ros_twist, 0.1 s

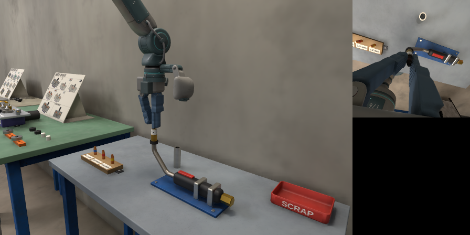R 580 -95 188, 0 -2 -100, 10 -100 2, 10. Camera 130 -625 369, 70 68 -22, 70 -71 2

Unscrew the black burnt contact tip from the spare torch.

twist: {linear: {x: 0.010, y: -0.002, z: 0.000}, angular: {x: 0.00, y: 0.00, z: 2.16}}
gripper: {position: 0.000}
